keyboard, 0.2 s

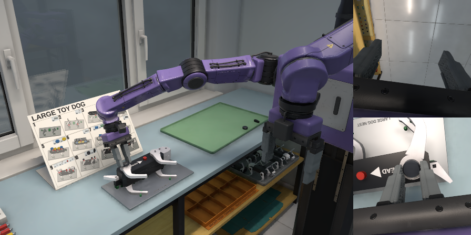R -202 634 1018, 26 93 -27, -71 0 -70, 27. L 235 373 580, 0 100 0, 60 0 -80, 94. Base. Camera 1461, 0 41 91, 100 1 0

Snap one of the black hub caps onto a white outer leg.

R> a1 r8 x27
